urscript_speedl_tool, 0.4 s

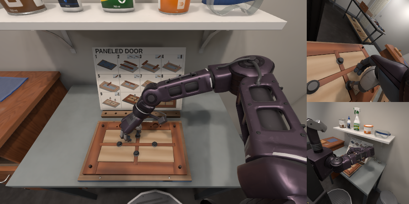R -80 461 233, 0 100 3, -87 2 -50, 24, tips 13 22 105, 20 58 105, 6 58 105, -8 34 56, -18 33 50. Base. Camera 516, 0 74 67, 100 0 0

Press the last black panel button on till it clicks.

speedl(in_tool([0.000, -0.035, -0.071, -0.02, 0.03, 0.15]), a=5)
rq_move(184)
set_thumb([-0.005, 0.003, -0.002])
set_index([0.002, -0.002, 0.000])
set_middle([0.000, -0.003, 0.000])
set_ring([0.000, 0.000, 0.000])
set_little([0.000, 0.000, 0.000])
set_base([0.000, 0.000, 0.000])
